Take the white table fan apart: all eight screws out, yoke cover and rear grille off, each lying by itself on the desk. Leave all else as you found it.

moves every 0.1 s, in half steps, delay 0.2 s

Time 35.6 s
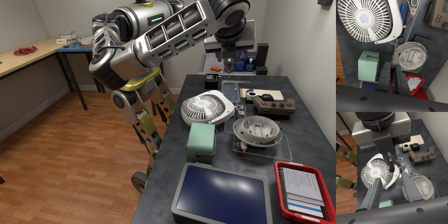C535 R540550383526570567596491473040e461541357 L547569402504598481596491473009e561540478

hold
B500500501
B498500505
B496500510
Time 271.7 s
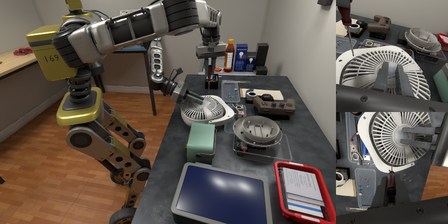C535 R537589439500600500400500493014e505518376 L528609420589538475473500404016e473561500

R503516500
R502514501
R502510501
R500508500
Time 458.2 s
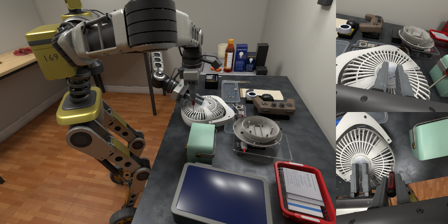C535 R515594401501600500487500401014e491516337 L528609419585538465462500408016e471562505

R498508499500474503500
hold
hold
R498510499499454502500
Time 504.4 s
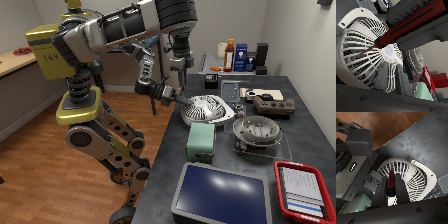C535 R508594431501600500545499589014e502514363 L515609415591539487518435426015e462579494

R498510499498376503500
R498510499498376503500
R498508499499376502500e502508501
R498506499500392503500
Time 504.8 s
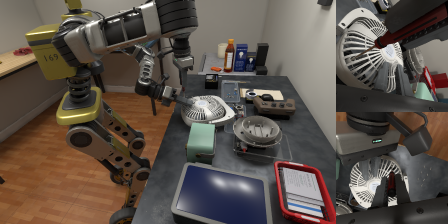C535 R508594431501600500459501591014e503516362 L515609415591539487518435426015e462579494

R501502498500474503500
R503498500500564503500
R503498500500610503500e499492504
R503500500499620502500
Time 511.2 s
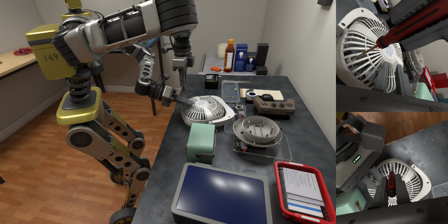C535 R508593430500600500547500588014e502515362 L515609415591539487518435426015e462579494

R500500500500620500500
R500502500500620500500e498486506
R500502500500622500500
R500500500500622500500
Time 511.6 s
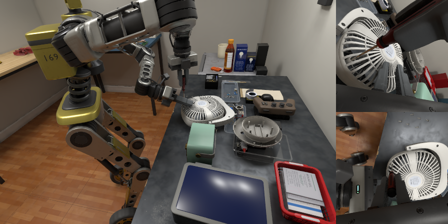C535 R508593430500600500598500519014e502512363 L515609415591539487518435426015e462579494

R500500500500622500500e497486508
R503500500500622500500
R502500501500620500500
R500502500502620501500e496482509
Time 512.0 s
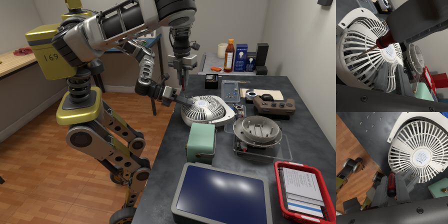C535 R508593430500600500575500434014e501509364 L515609415591539487518435426015e462579494

R500500500502622501500
R502500501500622500500
R502502501500620500500
R502502501500620500500e495480514
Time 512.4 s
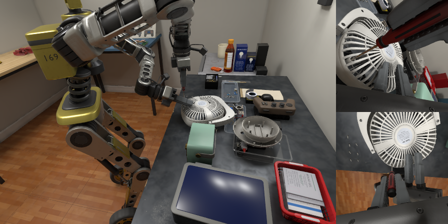C535 R508593430500600500496500400014e501506366 L515609415591539487518435426015e462579494

R501502498499622502500
R500504500499614502500
R500508500500572500500
R498512499
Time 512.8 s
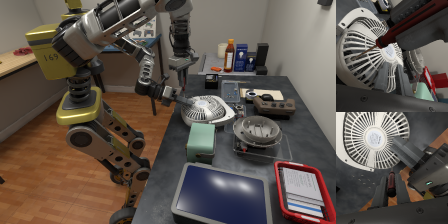C535 R508593431500600500420500440014e500502369 L515609415591539487518435426015e462579494

hold
hold
R501506498
R503500500
R504500501
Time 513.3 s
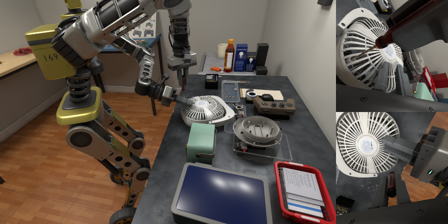C535 R508593431501600500409501459014e499500370 L515609415591539487518435426015e462579494

R503502500502492501500
R498506499500452500500
R497510498500410500500
R497508498500390500500e505516494
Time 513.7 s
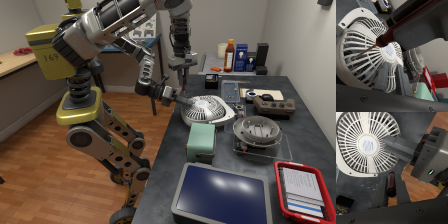C535 R508593431500600500410500457014e499501369 L515609415591539487518435426015e462579494

R497508498499392502500
R497508498499430502500
hold
R498510499500494503500
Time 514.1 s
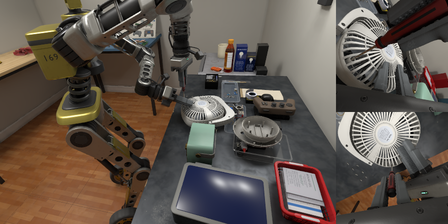C535 R508593431501600500460501408014e500504368 L515609415591539487518435426015e462579494

hold
hold
R498510499499454502500
R498510496499408502500
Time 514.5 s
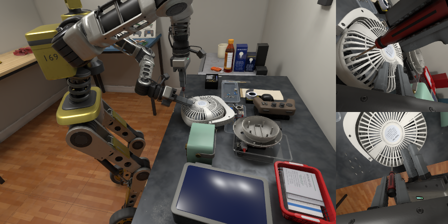C535 R508593431501600500471501404014e500504367 L515609415591539487518435426015e462579494

R498510496500390503500
R500510497499388502500e505518494
R498510499498386503500e505516496
R498510499498386503500e505516496
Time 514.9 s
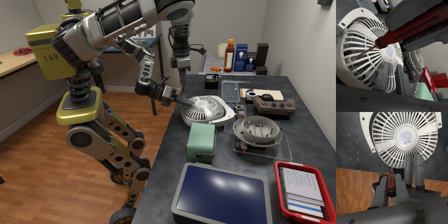C535 R508593430501600501523500403014e501507365 L515609415591539487518435426015e462579494

R498510496499388502500e505520494
R498510496499388502500e503518492
R500510497499386502500e504516495
R500510497498386503500e504516498
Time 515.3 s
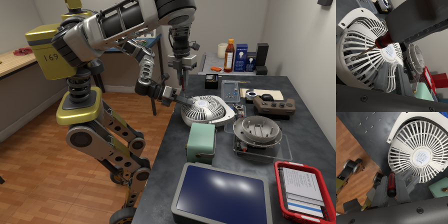C535 R508593430501600500587499451014e502509364 L515609415591539487518435426015e462579494

R500510497498388503500e504516498
R498510499499388502500e504518498
R498510499499386502500e504516498
R498510499498386503500e504514498
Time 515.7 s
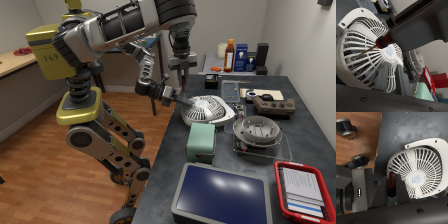C535 R508593430501600500595499530014e502512363 L515609415591539487518435426015e462579494

R498510499498386503500e502512497
R498510499499388502500e502512497
R498510499499388502500e502514497
R498510499498386503500e502512497
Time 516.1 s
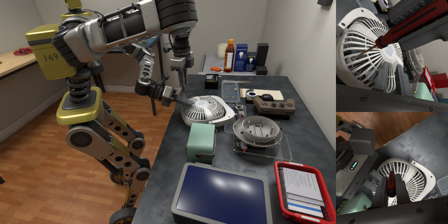C535 R508593431501600500542499591014e502514363 L515609415591539487518435426015e462579494

R500510497498386503500e503514500
R500510497499388502500e502512497
R498510499499388502500e502512497
R498510499499394502500e502508501
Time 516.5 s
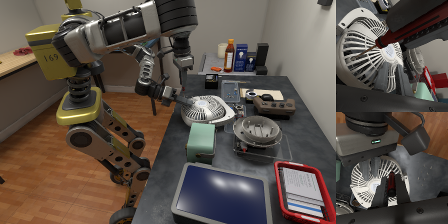C535 R508593431501600500462500593014e503515362 L515609415591539487518435426015e462579494

R498510499499432502500e502508501
hold
hold
hold
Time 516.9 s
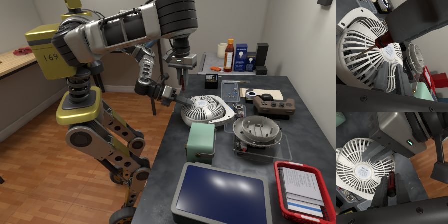C535 R508593431501600500412501547014e503516362 L515609415591539487518435426015e462579494

R501498498
R502486501
R502472501
R502466501
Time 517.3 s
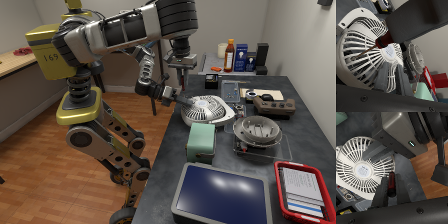C535 R508593431501600500411501546014e503517362 L515609415591539487518435426015e462579494

R503476500
hold
R500500500
hold
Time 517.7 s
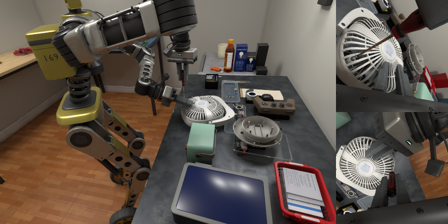C535 R508587431501600500411500546014e502514361 L515609415591539487518435426015e462579494

hold
hold
hold
hold
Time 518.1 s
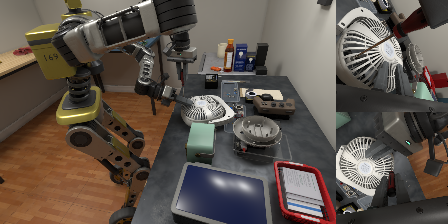C535 R508587431500600500411500546014e502514361 L515609415591539487518435426015e462579494

hold
hold
L492492504500500503503
L480474507
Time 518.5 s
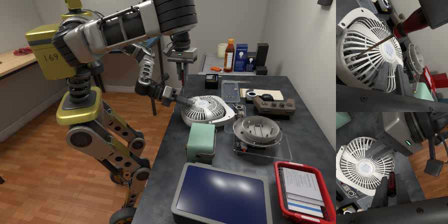C535 R508587431500600500411500546014e502514361 L515609415591539487518435426015e462579494

L447474510e500498513
R500496500 L416486514502502501500
R502476501500504500500 L411496525507506500500
R502456504500512500500 L424498540516510499500
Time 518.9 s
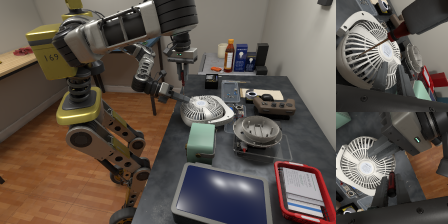C535 R508587431500600500411500546014e502514361 L510605417591540487519435426018e462578496

R502464511499536502500 L462502559528518499500
R501486518499560502500e500480523 L506504575540526500500
R502498527500582500500e501482531 L536504582546532499500
R504500531500598500500e502484534 L541504581546532499500
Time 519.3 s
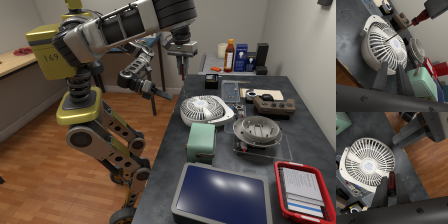C535 R508581432500600500418500557014e501511361 L495604425590542485512444418018e461578504

R503500532500604500500e502486534 L542506580546532499500
R503500532500606500500e501486536 L541510579544530501500
R502500534501608498500e499486537 L541528571540528500500
R505500534501608498500e498484536 L536550558534524501500
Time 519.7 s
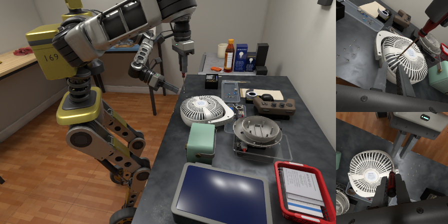C535 R509580438500600500472500596014e502507369 L503605442586547479490475404018e463561523

R505500534500606500500e497484538 L526570535522514501500
R503500532502606501500e495484536 L516580515510506500500
R503500532500608500500 L509578502
R503500532500606500500 L506568499
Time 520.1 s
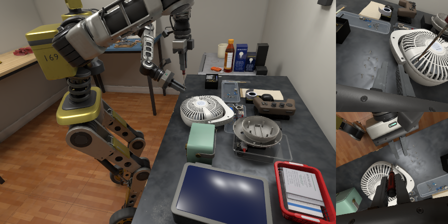C535 R510580445500600500549500587014e501504377 L511615454582553477474499403018e462553531

R503502530500596500500 L504540498
R502508524501582498500 L501514498
R502532517501560498500
R502560511500538500500e504518528
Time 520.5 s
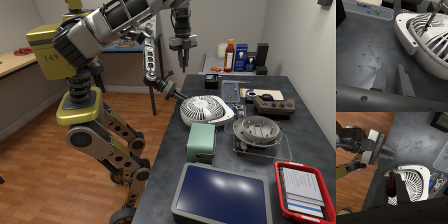C535 R510580451500600500593501537014e500502385 L512628455582553477473500404018e461561528

R501580506500518500500
R500586503
R500576500
R500556500
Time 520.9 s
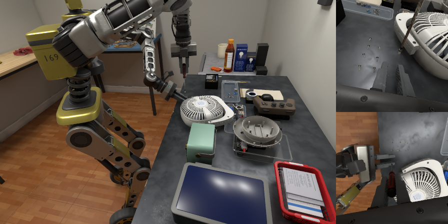C535 R511589455500600500600500499014e501505391 L512629454582553477473500404018e461561528

R500530500
L500500500500500500482
R500500500
hold
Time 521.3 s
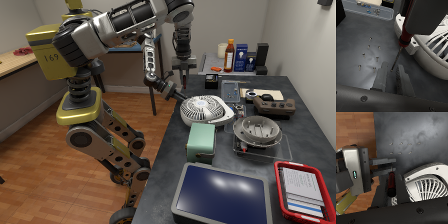C535 R511604455500600500600500498014e503512393 L513629454582553477473500404018e461561528

hold
hold
hold
R500468500
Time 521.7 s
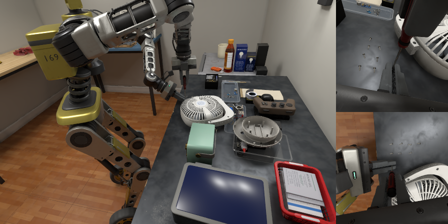C535 R511604455500600500600500498014e503512393 L513629454582553477473500404003e461561528

R500436500502500501500
R499422502510494503500
R499428504518486506500
R504450505528476509500e504496435
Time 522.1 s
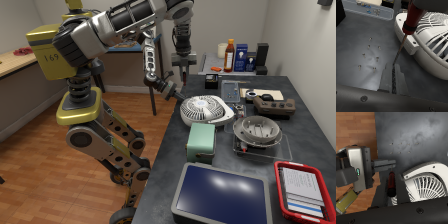C535 R511597455500600500600500498014e502509391 L513629454582553477473500404003e461561528

R505472504540470510500
R509478494546466512500 L500500500
R515472484549466512500 L500500500500500503500
R526460469548466509500 L502502501504500515500
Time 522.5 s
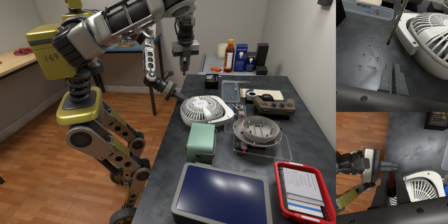C535 R511586456493598521599504515014e503508378 L513629454582553477473500404003e461561528

R535448454547468508500 L502502501508500529500
R544438438544470505500 L500504500511500541500
R549436429538474503500 L498504499514500548500
R544444435529482502500 L497504500514500548500
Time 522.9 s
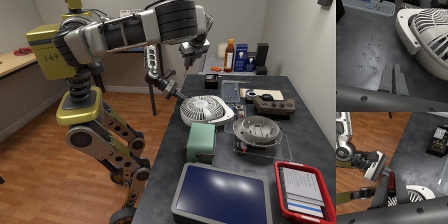C535 R516578450478584550592501539014e502520356 L513629455575562479473500404003e463556527

R535456451520488500500 L497504500512500544500
R518476473 L497504500507498533500
R506492492503498500500 L497502500504498521512e515470476
hold
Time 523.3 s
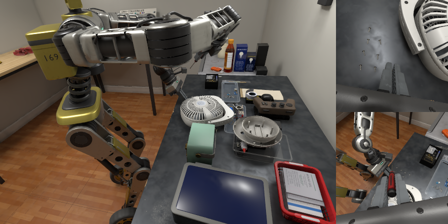C535 R525566436469570564586492551014e497526345 L513629455551585486472500404003e471542521

L500500500500500503500
hold
L500500500
hold
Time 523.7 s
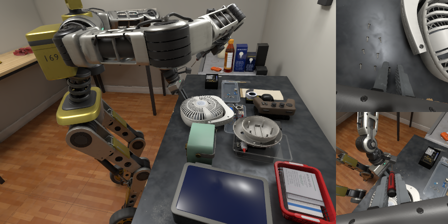C535 R526564435468570564585491552014e497526344 L512630455542590488473500404015e473538518

L497496500500498500500
L489476504496490502500
L480456507495478504504
L464452511491464506500
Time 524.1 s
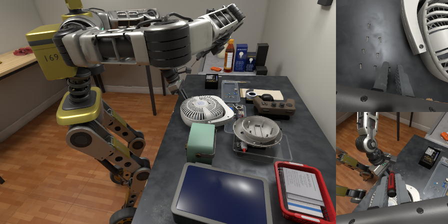C535 R526565435468570564585491552014e497526344 L512629455542590488474500404015e473538518

L452456514486452509500
L448460516483448510500
L448460516484446508504
L458458513484446508500
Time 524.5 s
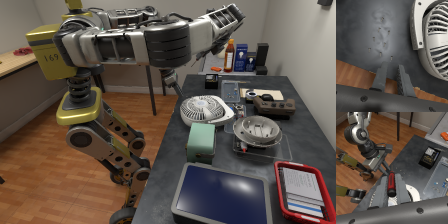C535 R526565435468570564585491552014e497526344 L505620457541591492498492400019e470535523

L471454508483446510500
L485448504483446510500
L498442499484446511503
L514438495484446511500
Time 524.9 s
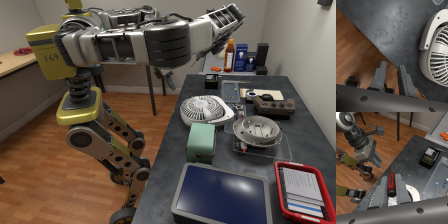C535 R526565435468570564585491552014e497526344 L496611460537593496538481410023e467534529

Re498500499 L522436494483448510500e505472494
L524434491484448508500
L526432489484446508503
L524434491483446510500
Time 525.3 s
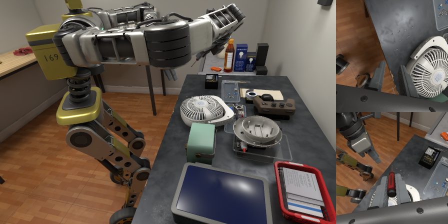C535 R526565435468570564585491552014e497526344 L498597459531595498572475435026e467530529

L526434492483446510500
L526432492484448508500
L526432489484448508500
L526434489483446510500
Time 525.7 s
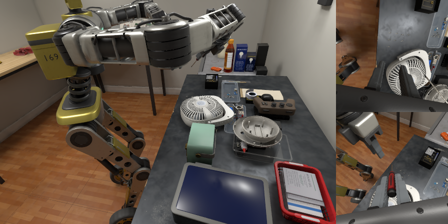C535 R526565435468570564585491552014e497526344 L503583457525597498593475472029e468525527

L527434491483446510504
L527434491486446509500e505468481
Re500492500 L526436489486448509500e504466478
L529450482485452506500
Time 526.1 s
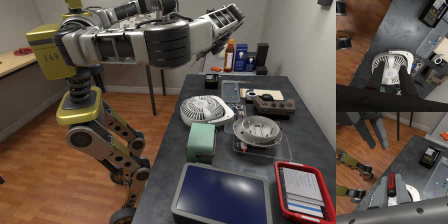C535 R526565435468570564585491552014e497526344 L508570455521598495598480508029e469520524

L531470476488460506500
L530500470492476504500
L530526467
L527542468
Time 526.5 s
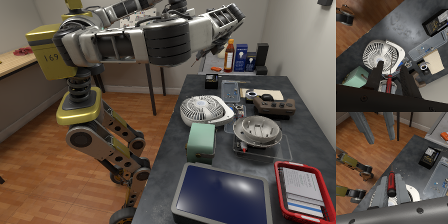C535 R526564435468570564585491552014e497525344 L515557451517598491587490548033e471515518

L525544467500500500500
L524542468
L522536471
L513522482
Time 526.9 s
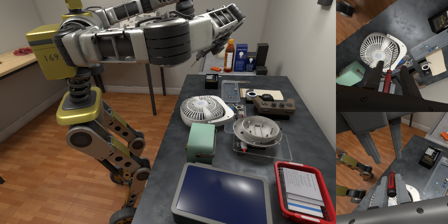C535 R526565435468570564585491552014e497525344 L521565444516598490585491552033e475519511

L505508494501500498467
hold
hold
hold
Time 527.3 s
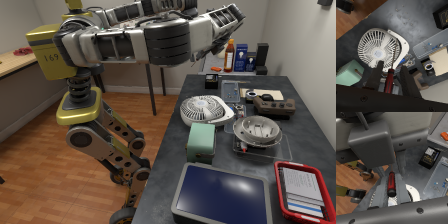C535 R526565435468570564585491552014e497525344 L524570440516598491585491552031e476522506

hold
hold
R500500500500500500516
hold
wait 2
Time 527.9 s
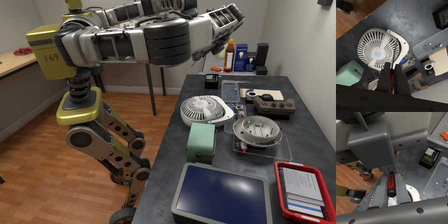C535 R526564435468570564585491552017e497525344 L524570440516598491585491552009e476522506

R504490491500500500503
R512472474
R521454459
R527444448
